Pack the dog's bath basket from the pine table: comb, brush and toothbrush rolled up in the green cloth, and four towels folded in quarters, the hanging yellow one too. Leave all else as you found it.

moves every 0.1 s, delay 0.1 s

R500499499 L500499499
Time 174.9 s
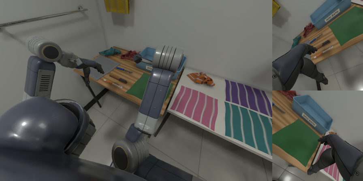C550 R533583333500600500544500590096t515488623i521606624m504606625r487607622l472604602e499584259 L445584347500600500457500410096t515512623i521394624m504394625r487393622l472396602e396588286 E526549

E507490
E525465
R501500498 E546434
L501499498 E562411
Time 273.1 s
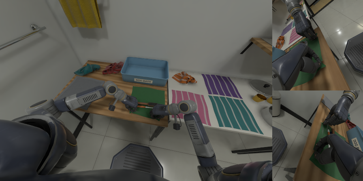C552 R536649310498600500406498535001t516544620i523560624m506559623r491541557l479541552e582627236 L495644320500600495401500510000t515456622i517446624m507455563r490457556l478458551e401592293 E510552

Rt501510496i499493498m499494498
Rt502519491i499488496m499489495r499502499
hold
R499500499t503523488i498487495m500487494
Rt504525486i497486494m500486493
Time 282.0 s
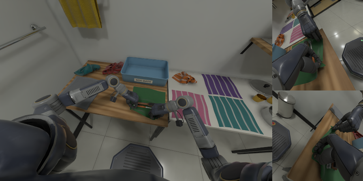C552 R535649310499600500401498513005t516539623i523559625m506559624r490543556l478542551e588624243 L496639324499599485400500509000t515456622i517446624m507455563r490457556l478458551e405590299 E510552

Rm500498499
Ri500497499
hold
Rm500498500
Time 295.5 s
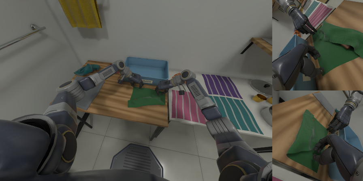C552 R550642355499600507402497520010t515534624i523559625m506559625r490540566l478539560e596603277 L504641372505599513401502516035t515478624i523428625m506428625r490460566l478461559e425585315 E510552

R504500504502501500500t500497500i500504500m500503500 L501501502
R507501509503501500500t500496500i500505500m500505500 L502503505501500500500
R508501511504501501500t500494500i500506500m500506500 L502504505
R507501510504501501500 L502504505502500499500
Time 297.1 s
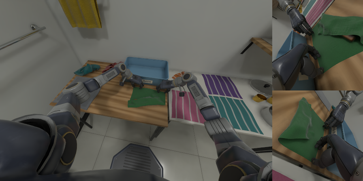C552 R556648364498598518403494523036t515521624i524572625m506572625r490540566l478539560e595604277 L505649377505598517401503515036t515478624i523428625m506428625r490460566l478461559e430588316 E510552

R500502499
Lt500501500
Rt500501500i500498500m500498500 Lt500499500i501502500m500502500
R499502499t500504499i500499500r500500499l501500499 Lt500496500i500501500r500500499
R498502500t501507499i500498500m500497499r500500497l501500497 L501501499t501491499i500503500m500503499r500500497l501500497
Rt501509499i500498500m500497499 Lt501491498m500503499
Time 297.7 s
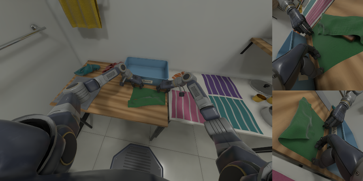C552 R556648365499598518403494523034t515522624i524571625m506571625r490540566l478539560e595604277 L505649377505598517401503515034t515478624i524428625m506429625r490460566l478461559e430589316 E510552

R497501499t501505500i500499500m500498500r500500497l501500497 L501501499t501492499i500503500r500500497
R497501499t501505500i500498500m500498500r500500497l501500497 L501501499t500496499i500503500m500503500r500500497l501499498
Rr500500497 Lt499500500i500502500m500501500r500500497l501499498
R498501499t501505499i500497499m500497499r500500497l500500498 L500501499t500498500i500503500m500502500r500500497l500500498
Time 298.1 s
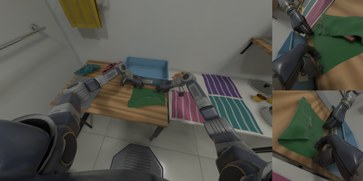C552 R555649365499598518403494523025t515528623i524569625m506568625r490540562l479539556e594604278 L506649377505598517401503516021t516468623i523431625m506432624r490460562l479461556e430589316 E510552

R497501499t501505499i500497500r500500497l500500498 L501501499t500500501i500502500r500500497l500500498
R497501499m500497500l500501498 Lt500498500i500502500m500502500l500500498
Ri500498500r500501498 L500501499i500502500r500499498l500499498
R498500499t500503500i500498500m500498500l500501499 L501501499t500497499i500503500m500503500
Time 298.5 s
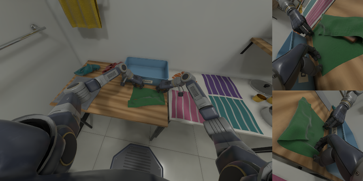C552 R555649365498598518403494523017t516533623i523566625m506565624r491540559l479540553e594604278 L506649377505598517401503516018t516467623i523434625m506434624r490460559l479460553e431589316 E510552

Rm500498500l500501499 Lt500499500i500502500m500501500r500499499l500499499
R498500500t500503500r499501499 L500501499t500497500i500502500m500502500r500499499
Rt500500501 L500501499t500499500i500501500
R498500500r499502500l500500501 L501501499t500497500i500502500m500502500r499499499
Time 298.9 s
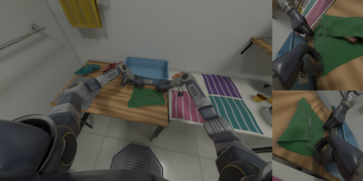C552 R554649365498598518403494523012t516536623i523563624m506563624r490541557l479541552e594604278 L507649377505598517401503515014t516465623i523436625m506437624r490459557l478459552e431589316 E510552

Rt499500500i500499500m500499500r500501501 L501501499t500499500
R498501499t500502499i500498500m500498500 L501501499t500498500i500502500m500502500
R498501499t500503499m500497500 Lt500499500i500501500
R498500500t501503499i500498500r500501499l500500499 L501501499t500498500i500501500m500502500
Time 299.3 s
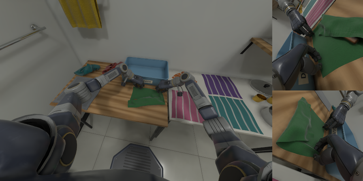C552 R553649365498598518403494523011t515536623i523562624m506562624r490542558l478541553e594604278 L508649377505598517401503515009t516463623i523438625m506439624r490458557l478459552e431589316 E510552

R498500500t501503500r500501498l500501499 Lt500497500i500502500m500502500
Ri500499500m500499500 Lt500497499r500499499
Rt500502500i500499500m500498500l500501499 L500501499t500497499i500502500m500502500l500499499
Ri500499500 Li500502500m500502500
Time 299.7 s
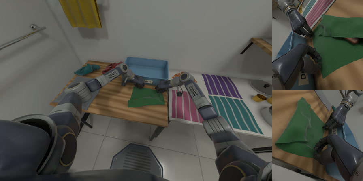C552 R553649365498598518403494523005t516540622i523559624m506559624r490543557l478542552e593604278 L508649377505598517401503515004t516460623i523440624m506441624r490458557l478459552e432589316 E510552

R500500499t500502499i500498500m500498499
Lt500499500
Li500501500m500501500
Lt500499500i500502500
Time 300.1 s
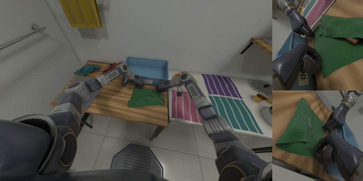C552 R553649365498598518403494523002t516541622i523559624m506557624r490543556l478542551e593604278 L508649377505598517401503515001t516458622i523442625m506443624r490457556l478458551e432589316 E510552

Lt500499500m500501500
Lt500499500m500501500
Lt500499500i500502499m500501499
Lt500499500m500501499
Lm500501500
hold
Lt499504502i500501501m501500502r500503510l501503509
Lt499503502i500502501m501502501
Lt499501502m500503501
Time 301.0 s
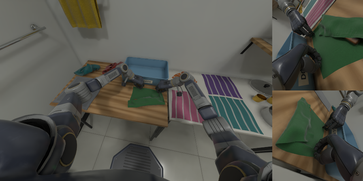C552 R553649365498598518403494523002t516541622i523559624m506558624r490543556l478542551e593604278 L508649377506598517401503515000t516457622i524443625m506445624r490458558l478459553e432589316 E510552

Lt499504501i500499500m500497500
L498500499499500500500t500505500e501497502
L498498499498500499500t500504500i500499500m500497500
L498496499498500499500t500506500i500495500m500495500
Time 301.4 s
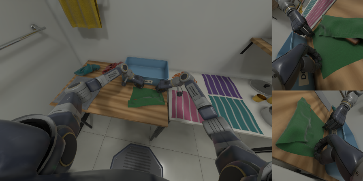C552 R553649365498598518403494523002t516541622i523559624m506558624r490543556l478542551e593604278 L508648377506598517401503515004t515462624i524442625m506444625r490460566l479461560e432588317 E510552

L499496499498500499500t500503500i500497500m500497500
Rt500501500 L499497499498500499500t500506500i500495500m500494500
L499498499t500503500i500498500m500497500
L498499499t500505500i500496500m500495500
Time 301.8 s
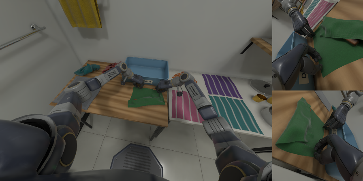C552 R553649365498598518403494523001t516541622i523558624m506557623r490543556l478542551e593604278 L508647376507599513401505515013t515467624i524438625m506439625r490460566l479461560e432588317 E510552

L497499499t500503500i500498500m500498500
Rm500499500 L496499498t500505500i500496500m500495500
L496500498t500503500i500498500m500498500
Rt500501500 L496500499t500505500i500495500m500495500
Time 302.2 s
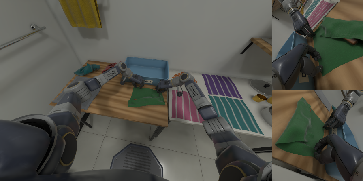C552 R553649365498598518403494523001t516542622i523558624m506557623r490543556l478542551e593604278 L506647376508599513401505515022t515472624i524435625m506434625r490460566l479461560e431588316 E510552

L496499499t500502500i500497500m500498500
Ri500498500 L497499499t500505500i500495500m500495500
Rm500499500
Rt500502500 L499501499
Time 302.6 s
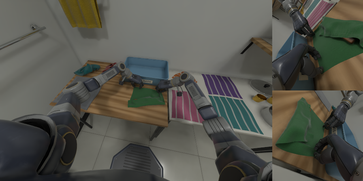C552 R553649365498598518403494523001t516542622i523558624m506557624r490543556l478542551e593604278 L505647376508599513401505515031t515476624i524430625m506430625r490460566l479461560e430588316 E510552

Rm500498500 L500502499
Ri500498499 L500503499
Rt500503499i500497499 L500503499
Rm500498499 L500502499
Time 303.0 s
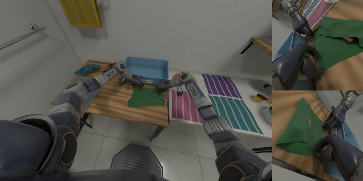C552 R553649365498598518403494523000t516542623i523558625m506556624r490543556l478542551e593604278 L505648376507599513401505515036t515479624i524428625m507427625r490460566l479461560e430588316 E510552

hold
L500502499
hold
Lt500498500i500502500m500502500
L501502499t501496500l500500499
Lt501493499i500503499m500503499r500500497l500500497
L502502499t501491498i500503499m500503499l501500497
Lt501493499i500502500m500502500r500500497l501499497
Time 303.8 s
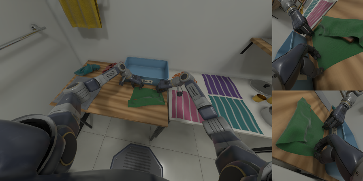C552 R553649365498598518403494523000t516542623i524557624m507556624r490543556l478542551e593604278 L505648377507599513401505515033t515478624i524430625m506429625r490460565l478461559e431589316 E510552

L502501498t501495499i500501500r500500497l501499498
L502501498t500498500l501500498
L502501498t500496500i500502500m500502500r500500497l500500498
L502501498m500502499l500500498
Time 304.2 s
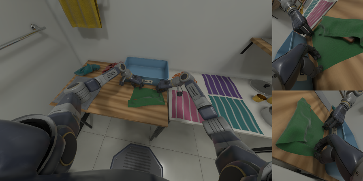C552 R553649365498598518403494523000t516542623i524557624m507556624r490543556l478542551e593604278 L505649376507599513401505515024t515471623i524432625m506431625r490460561l479460555e431589316 E510552

L502501498t501496500i500502500m500503499r500499497l500500498
L503501499t501496500i500503500l500499498
Lt501496499m500502500r500499498l500499498
L502501498t501496499i500503500m500502500r500499498
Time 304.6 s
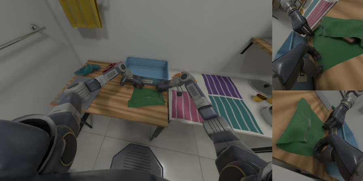C552 R553649365498598518403494523000t516542623i524557624m507556624r490543556l478542551e593604278 L506649376507599513401505515019t515468623i524434625m506434624r490459558l478460553e431589316 E510552

L502501498t501496499m500502500r500499499l500499499
Lm500502500r500499499
L501501499t500498500i500501500m500502500r500498499
L502501499t500500501m500501500
